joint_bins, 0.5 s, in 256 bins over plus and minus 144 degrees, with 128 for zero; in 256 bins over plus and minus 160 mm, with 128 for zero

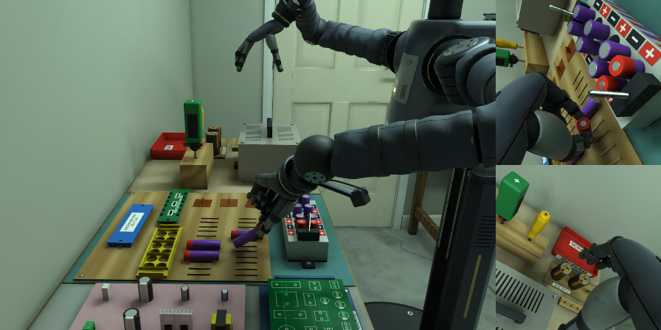R joints 100 47 -71 121 -106 98 -110, 484 -155 287, 0 0 -100, 100 0 0, 96, tips 15 -12 123, 21 106 124, 4 106 125, -13 107 122, -28 104 102. L joints 59 89 -77 112 119 -38 -96, 459 352 50, 48 2 -88, -5 100 0, 6, tips 15 -32 125, 15 -62 126, 6 -44 69, -10 -41 61, -22 -40 55. Torso joints 688. Base. Camera 443 1026 430, 6 -93 -35, -100 -6 1

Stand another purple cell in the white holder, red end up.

128 128 128 128 128 128 128 255 128 128 128 128 128 128 128 128 128 128 128 128 128 128 128 128 130 128 130 128 131 127 0 128 128 128 128 128 128 128 128 129 128 128 129 128 128 129 128 128 128 128
